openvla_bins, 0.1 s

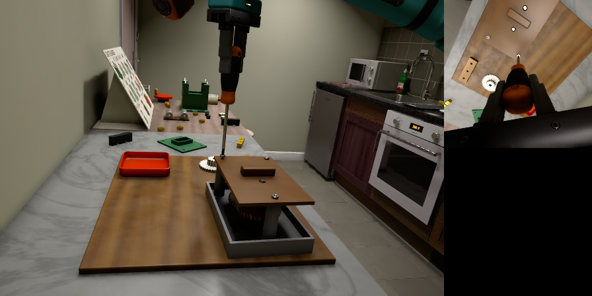R 17 -153 586, -7 95 32, -54 23 -81, 33. Camera 334, 9 -94 -32

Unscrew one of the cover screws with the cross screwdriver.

128 128 128 132 88 114 55
